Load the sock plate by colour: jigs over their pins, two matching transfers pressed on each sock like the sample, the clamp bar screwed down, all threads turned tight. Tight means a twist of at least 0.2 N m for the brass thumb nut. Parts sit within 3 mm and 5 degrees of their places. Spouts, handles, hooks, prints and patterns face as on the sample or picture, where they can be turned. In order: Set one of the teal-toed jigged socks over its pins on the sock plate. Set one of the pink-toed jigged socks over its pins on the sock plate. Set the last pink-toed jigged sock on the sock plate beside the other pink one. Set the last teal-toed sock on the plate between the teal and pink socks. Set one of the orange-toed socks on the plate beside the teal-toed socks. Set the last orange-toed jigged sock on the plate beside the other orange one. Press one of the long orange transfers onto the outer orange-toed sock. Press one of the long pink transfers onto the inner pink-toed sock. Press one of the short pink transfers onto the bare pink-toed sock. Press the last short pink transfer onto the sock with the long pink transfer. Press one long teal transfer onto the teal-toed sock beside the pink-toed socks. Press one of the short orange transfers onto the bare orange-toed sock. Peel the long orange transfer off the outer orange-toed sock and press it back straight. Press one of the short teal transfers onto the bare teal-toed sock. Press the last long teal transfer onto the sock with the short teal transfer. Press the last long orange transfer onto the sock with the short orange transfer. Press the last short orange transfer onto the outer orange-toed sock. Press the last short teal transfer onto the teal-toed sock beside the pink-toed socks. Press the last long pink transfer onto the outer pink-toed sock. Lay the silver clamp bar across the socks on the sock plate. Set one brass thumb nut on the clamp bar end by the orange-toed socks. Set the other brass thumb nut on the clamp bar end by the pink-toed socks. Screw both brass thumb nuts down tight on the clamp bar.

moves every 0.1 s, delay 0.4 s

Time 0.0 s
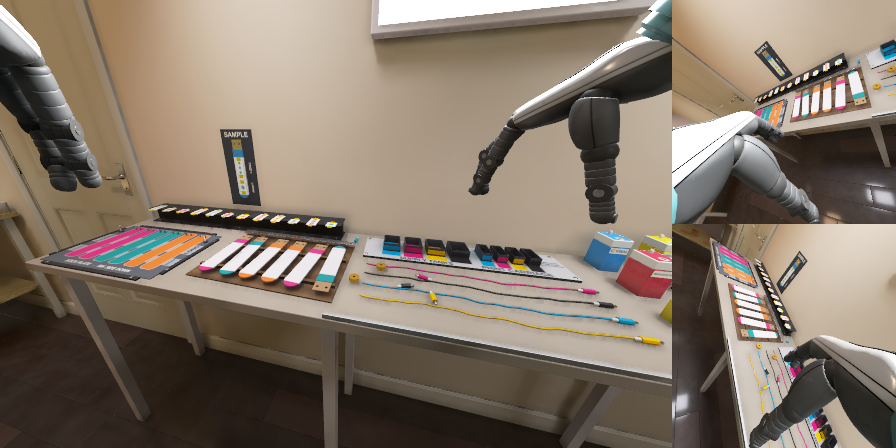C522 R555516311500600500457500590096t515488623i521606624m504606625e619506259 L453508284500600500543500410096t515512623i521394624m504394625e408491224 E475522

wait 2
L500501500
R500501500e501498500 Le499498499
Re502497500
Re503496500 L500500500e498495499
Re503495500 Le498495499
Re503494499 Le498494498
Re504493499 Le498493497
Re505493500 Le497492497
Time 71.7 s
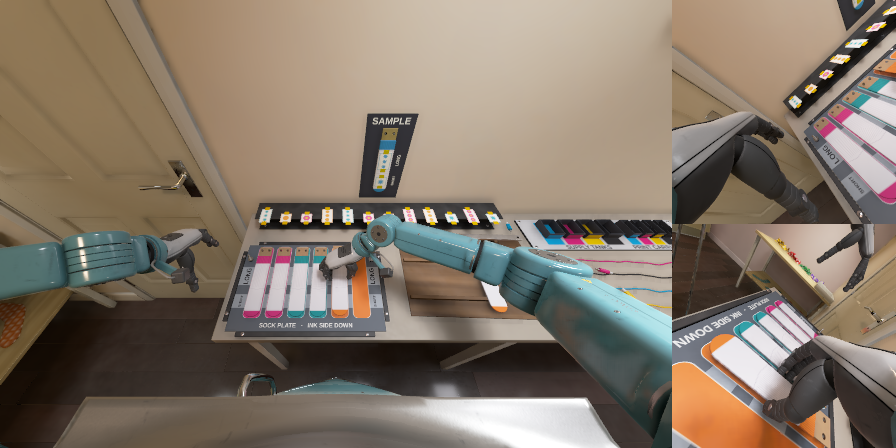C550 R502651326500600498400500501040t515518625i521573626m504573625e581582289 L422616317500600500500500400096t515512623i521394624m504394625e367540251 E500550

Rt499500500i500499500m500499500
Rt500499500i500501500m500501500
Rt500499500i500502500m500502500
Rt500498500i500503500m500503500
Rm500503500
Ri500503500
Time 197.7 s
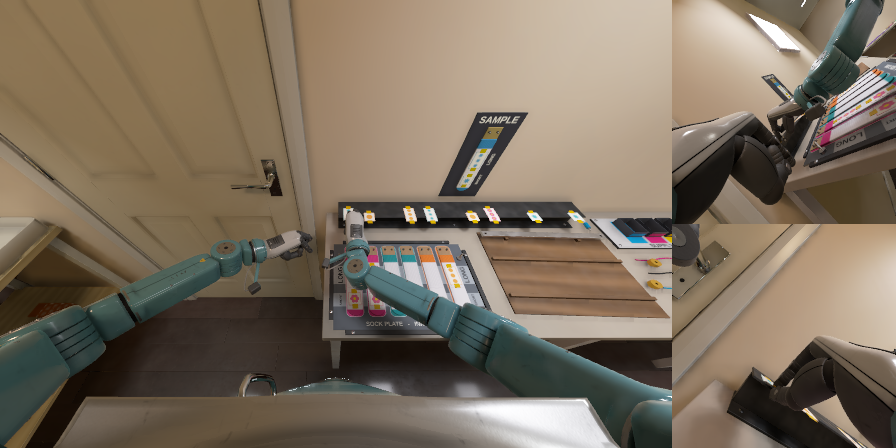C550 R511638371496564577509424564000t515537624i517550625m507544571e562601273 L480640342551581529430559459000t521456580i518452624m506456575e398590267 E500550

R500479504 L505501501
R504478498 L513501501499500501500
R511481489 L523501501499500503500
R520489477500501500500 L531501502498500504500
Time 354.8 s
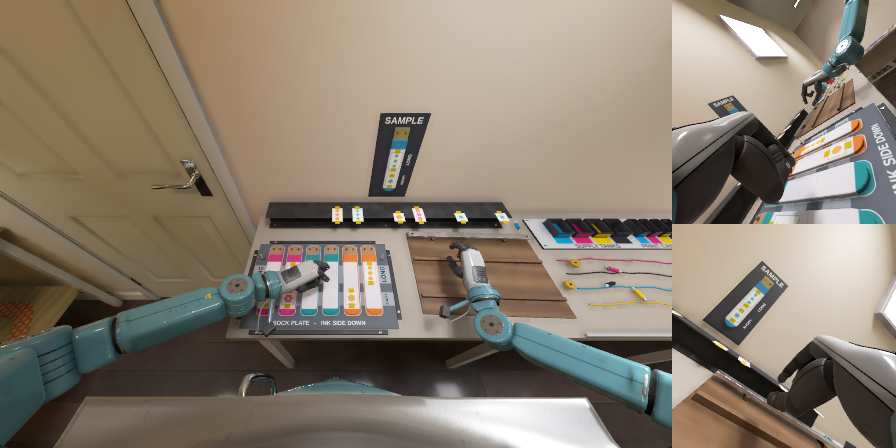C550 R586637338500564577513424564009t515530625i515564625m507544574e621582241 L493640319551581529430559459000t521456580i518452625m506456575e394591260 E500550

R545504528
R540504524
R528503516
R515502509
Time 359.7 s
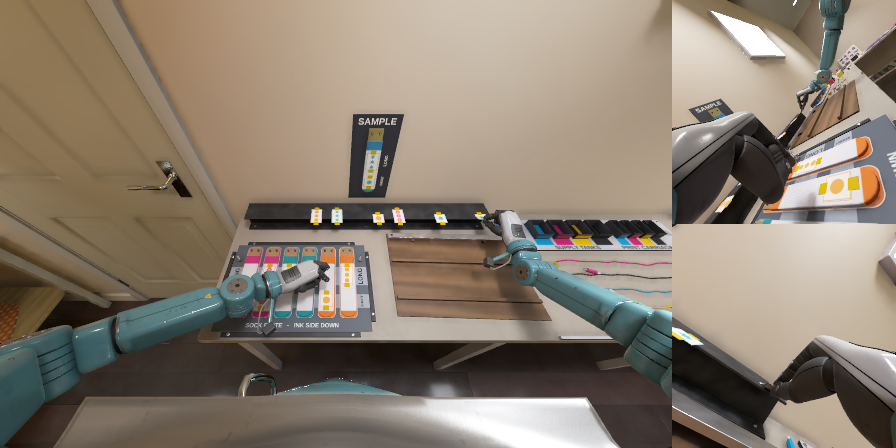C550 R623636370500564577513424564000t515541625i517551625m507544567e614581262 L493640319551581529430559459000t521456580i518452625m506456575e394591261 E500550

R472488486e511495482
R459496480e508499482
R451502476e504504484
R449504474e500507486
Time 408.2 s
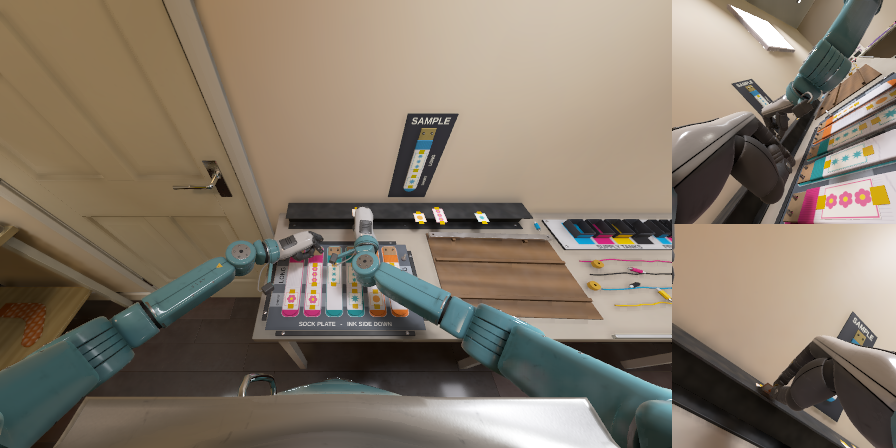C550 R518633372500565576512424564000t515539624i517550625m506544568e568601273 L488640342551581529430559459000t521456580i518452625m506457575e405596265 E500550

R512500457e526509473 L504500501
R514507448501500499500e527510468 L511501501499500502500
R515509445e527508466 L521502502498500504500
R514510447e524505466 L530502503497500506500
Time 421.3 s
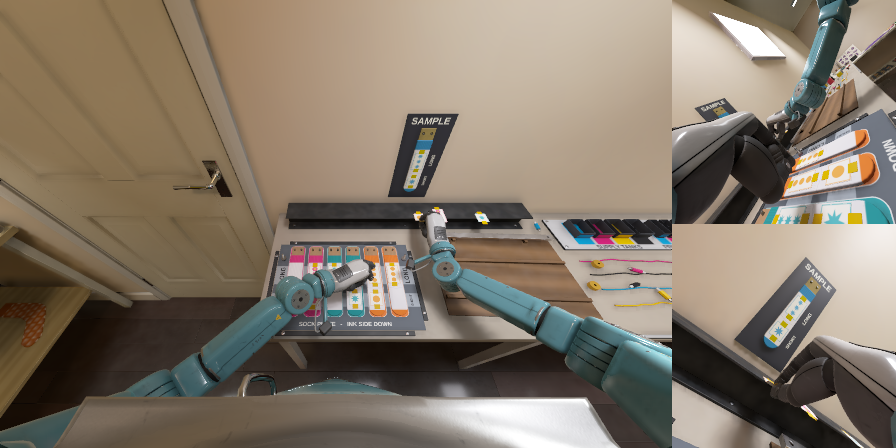C550 R571640370500564577512424564000t515541624i517554626m506543573e601592264 L523640320551581529430559460000t521456580i518452625m506457575e429611248 E500550

R500498500m500500497
R500495501m500500497
R500492503t501505498m500501498
R500489504
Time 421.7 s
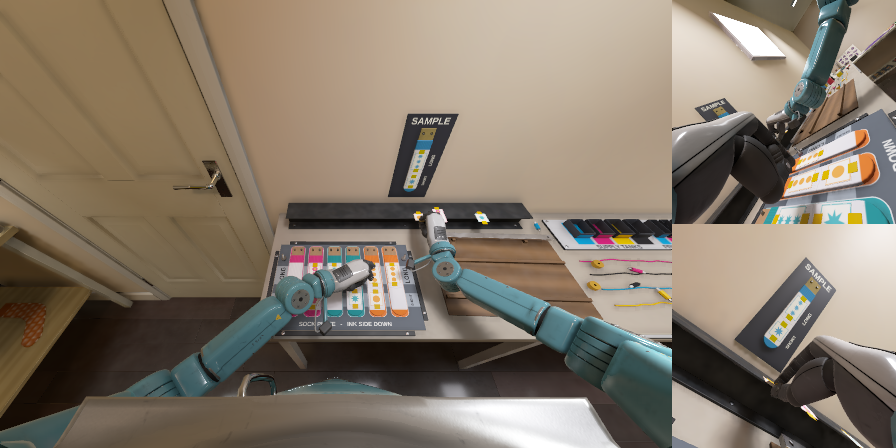C550 R571639370500564577512424564000t515541624i517553626m506543569e602592264 L523640320551581529430559460000t521456580i518452625m506457575e429611248 E500550

R500487505
R500483505
R500479504
R497479497
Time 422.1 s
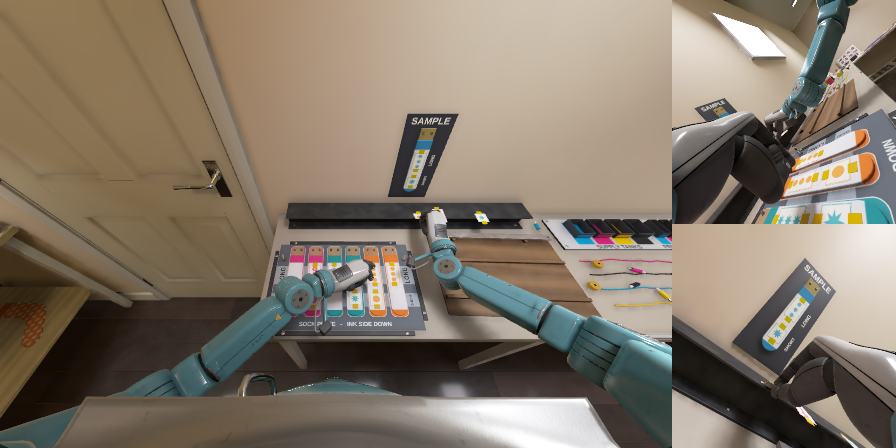C550 R571637371500564577512424564000t515541624i517553626m506544567e602592264 L523640320551581530430559460000t521456580i518452625m506457575e429611248 E500550

R493482486
R487490472
R482500460e510501482
R478507452e507505480
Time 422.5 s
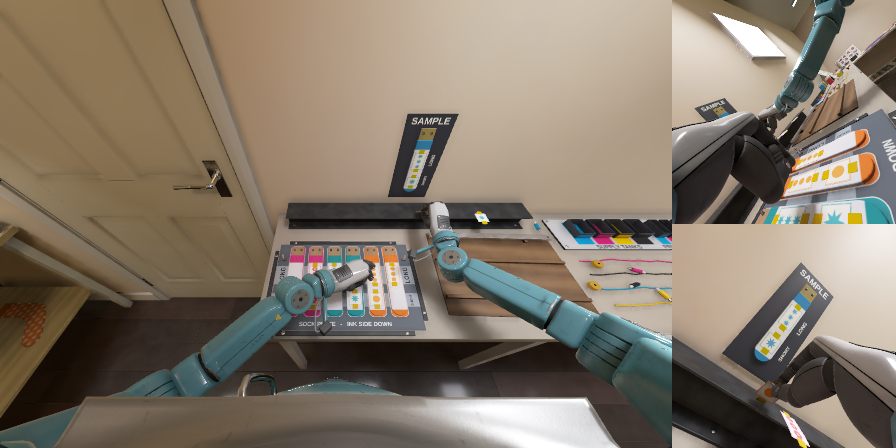C550 R570630372500564577512424564000t515541624i517553626m506544567e604590264 L523640320551581529430559460000t521456580i518452625m506457575e429611248 E500550

R476509449e503508478
R476510448e500509477
R476509448e498510478
R476510448e496511478
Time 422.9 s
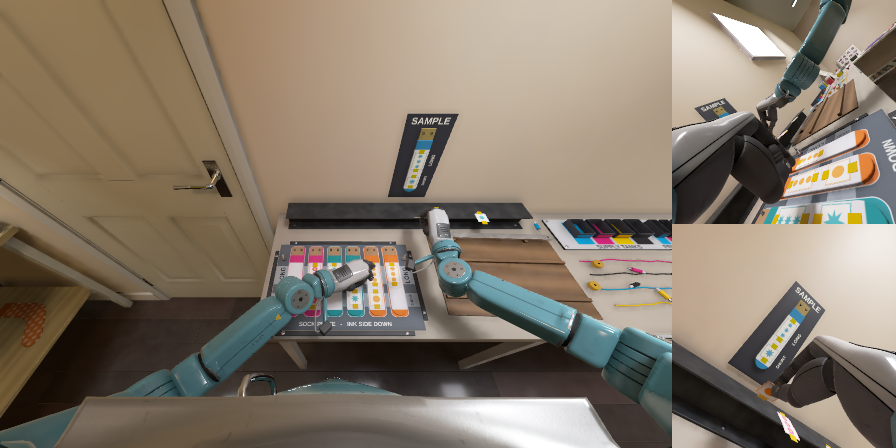C550 R564627359500564577512424564000t515541624i517553626m506544567e609589259 L523640320551581529430559460000t521456580i518452625m506457575e429611248 E500550

R476510449e493512478
R477510450e492512478 L504500501499500502500
R478512452e490512479 L510502502498500504500
R484515459 L518504504496500508500
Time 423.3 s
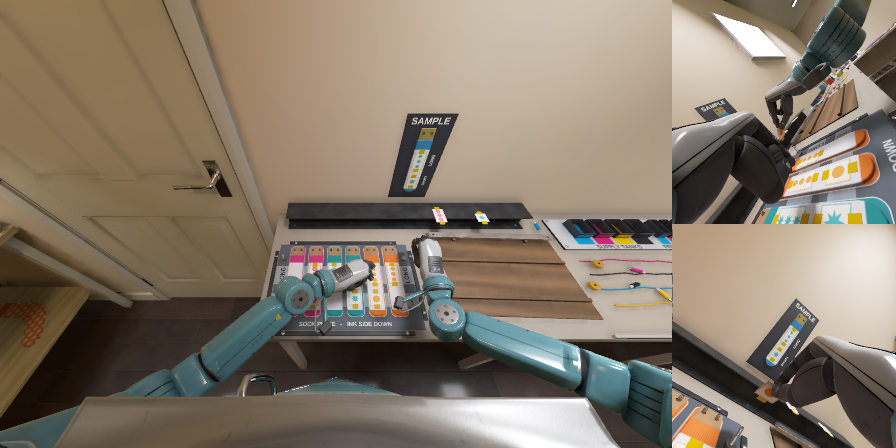C550 R554630337500564577512424564000t515541624i517553626m506544567e610592249 L523640320551581529430559460000t521456580i518452625m506457575e429611248 E500550

R490520469 L526505507493500512500
R496522479 L528505508492499513500e541496512
R499521487 L522504506494499511500e529494515
R500518492 L513503503497500507500
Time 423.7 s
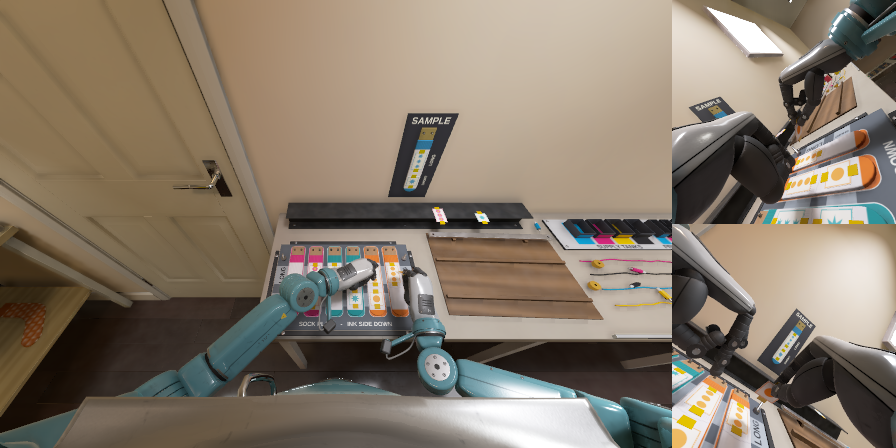C550 R545635316500564577512424564000t515541624i517553626m506544567e607597240 L525641320548583528428555459000t521456580i518452625m506457575e432611248 E500550

R500513494
R500508496
R500504498 L500500500
R500502499
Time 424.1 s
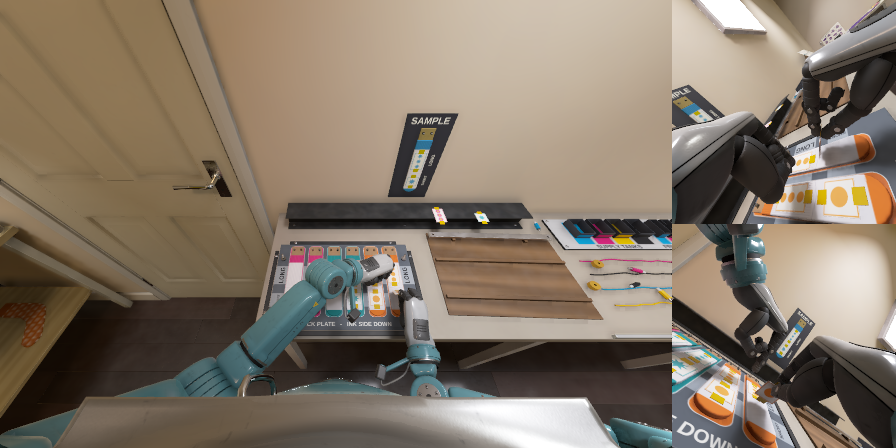C550 R543644308500564577512424564000t515541624i517553626m506544567e603600235 L534643323533592520420539454000t521456580i518452625m506457575e447610252 E500550

hold
hold
hold
L501502497501500497500
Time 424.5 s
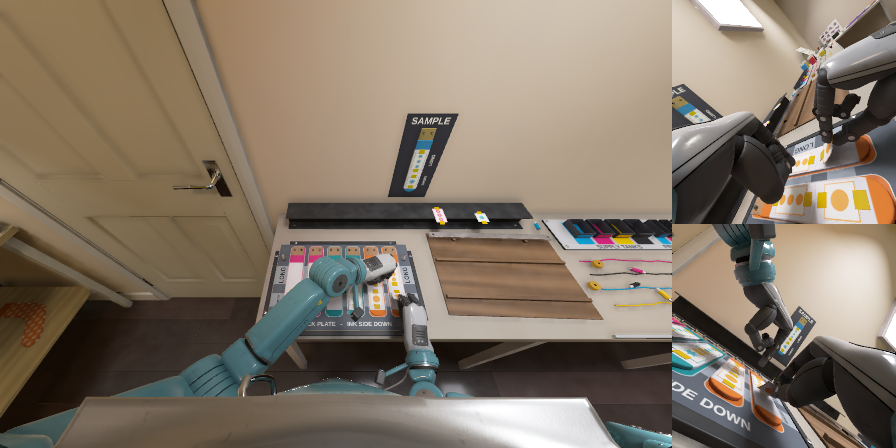C550 R543647306500564577512424564000t515541624i517553626m506544567e602601234 L535643323532593519420538454000t521456580i518452625m506457575e449610253 E500550

R501500501 L502504493503500494500e489502496
R501502500 L502506486505500491500e484504491
R501504500 L502508483506500488500
R501505499 L503508483506500488500
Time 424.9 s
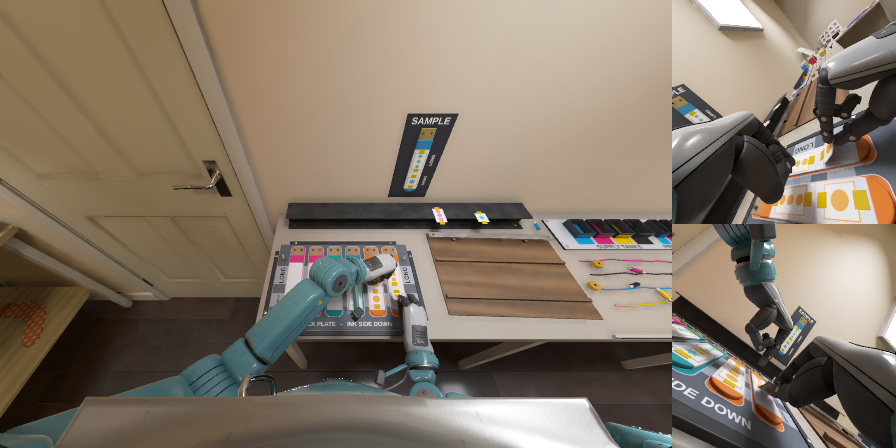C550 R543647306500564577512424564000t515541624i517553626m506544567e602601234 L535643323533592519420538454000t521456580i518452625m506457575e449610253 E500550

R500505498 L502506487505500491500
L501504493503500495500
L500502497
R500500500 L500500500501500499500
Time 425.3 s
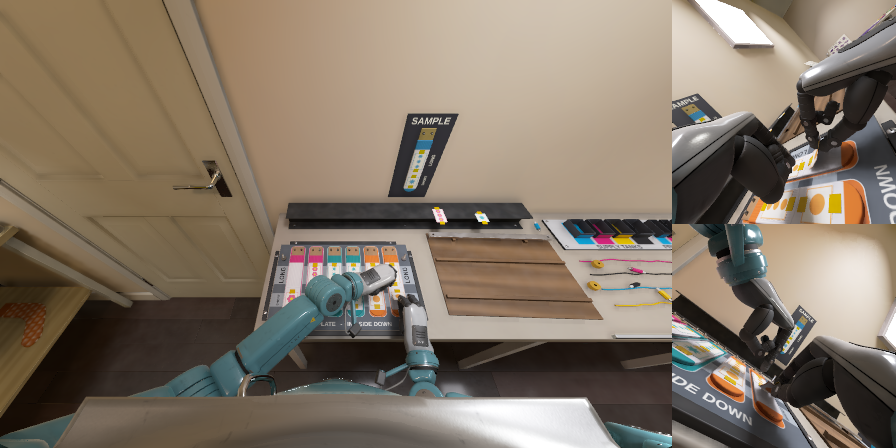C550 R544648306500564577512424564000t515541624i517553626m506544567e602601234 L537646317545585526426552457000t521456580i518452625m506457575e444611250 E500550

hold
hold
L500500500
hold
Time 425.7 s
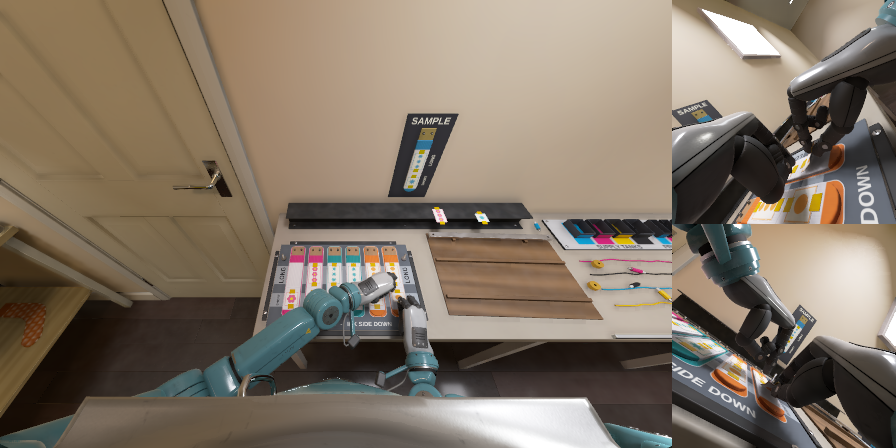C550 R544649306500564577512424564000t515541624i517553626m506544567e601601234 L538647315551581529430559459000t521456580i518452625m506457575e440612249 E500550

L502501500
L504502500
L508503500
R500501500 L511505500
L511507500
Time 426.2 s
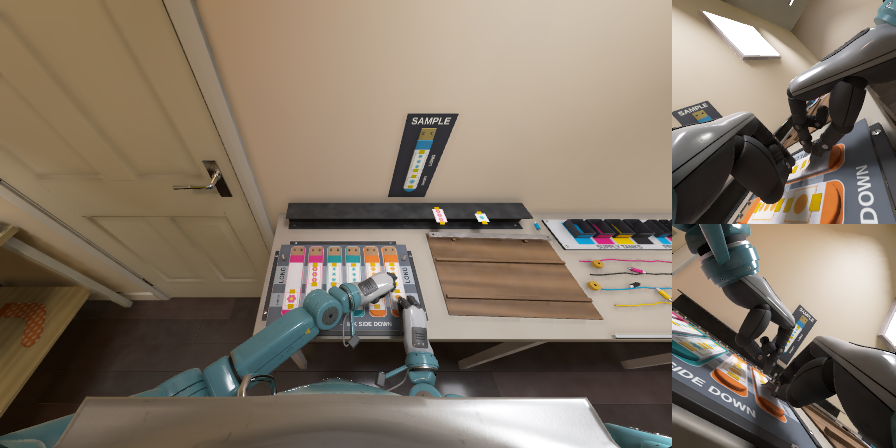C550 R544649306500564577512424564000t515541624i517553626m506544567e601601234 L538647315551581530430559460000t521456580i518452625m506457575e440612249 E500550

L507507500
L504507500
L501508499
L499508499
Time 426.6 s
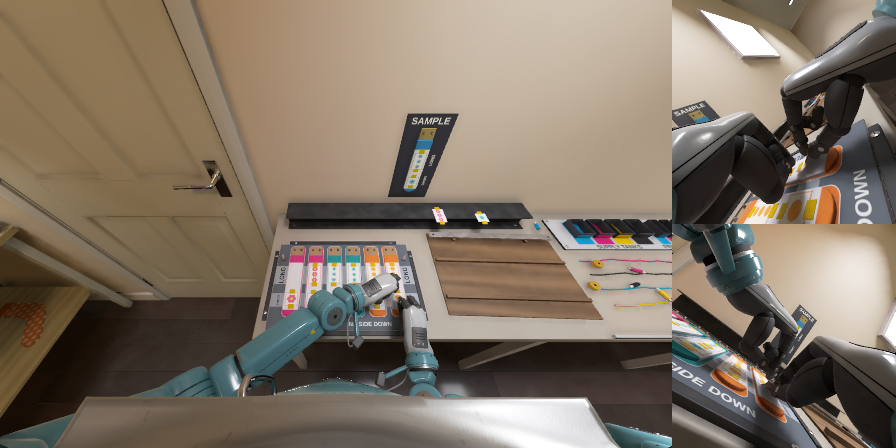C550 R544649306500564577512424564000t515541624i517553626m506544567e601601234 L541649315551581530430559460000t521456580i518452625m506457575e443611250 E500550

L498509499
Rt500502500i500497499 L497510499
Rt501500500i500499500 L497509499
R500499500t500499500i500501500 L497510499i500503499
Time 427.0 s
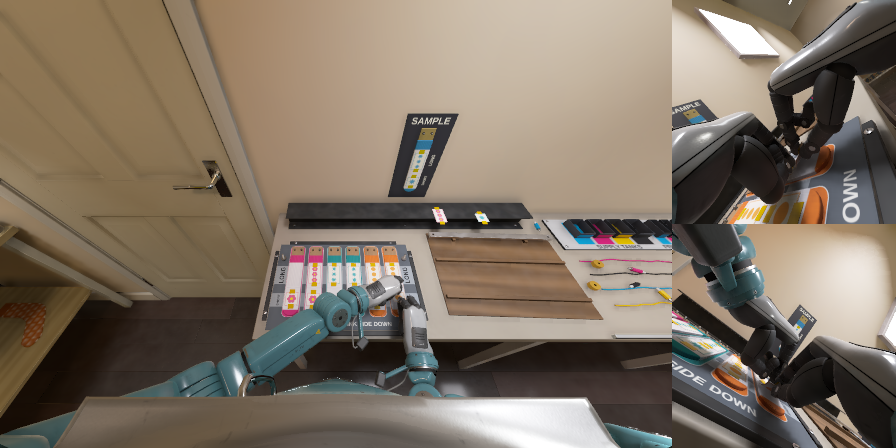C550 R544649306500564577512424564000t515541624i517553626m506544567e601602234 L543652315551581530430559460000t521456580i518452625m506457575e443611252 E500550

R501498500t500498500i500502500
R501498500t500498500i500503500 Li500505498
R500498500t500498500i499507501
R500498499t500494499i498512500m500499503 Li500506498
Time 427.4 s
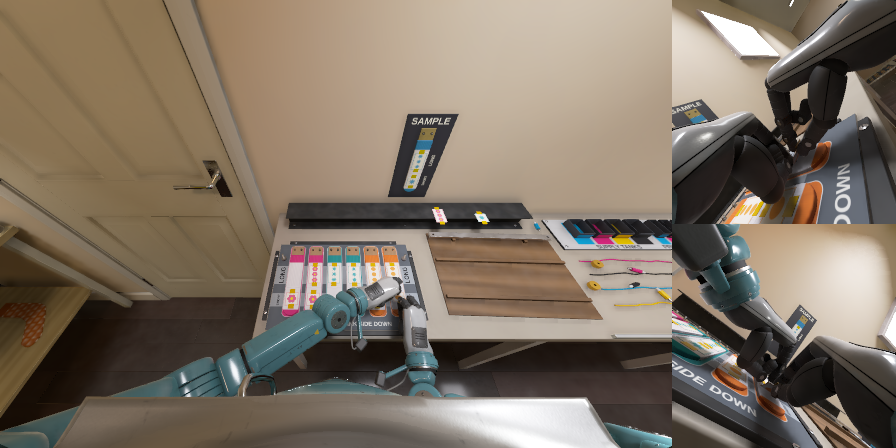C550 R544649306500564577512424564000t515540624i516553626m506544567e601602234 L542652315552580530431560460000t521456580i517449626m506457575e442610253 E500550

R500498499t500493499i498510500m500499505 L498509500i500505498
R500498497t500494499i499505499m500500505
R500498496m500500502 Li501506498
R500499495m500500502 Li500505499
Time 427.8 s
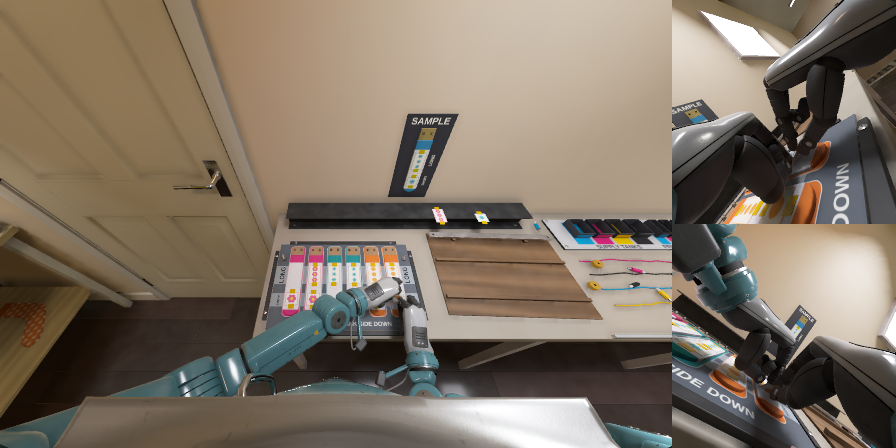C550 R544649306500564577512424564000t515537625i517552626m506544567e602601234 L542652315552580530431561460000t521456580i517449625m506457575e442610254 E500550

R500499494m500500502
R500499494 L498509500499500502500i501507497
R500499494m500500502 Li501508497
R500499494t500501500
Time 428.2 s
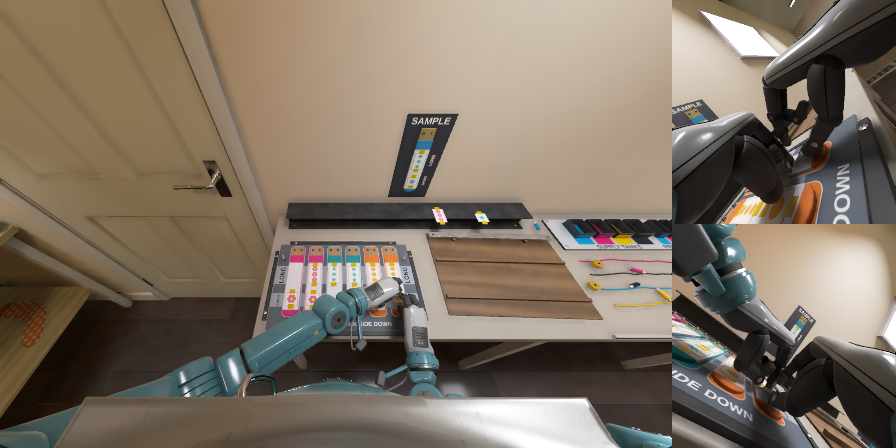C550 R544648306500564577512424563007t515530624i515561626m507544572e602601234 L542652314552580530431561460000t521456580i517449625m506457575e442610253 E500550

R500500496t500503501 Li501505498
R500500495
R500499492
R500498491
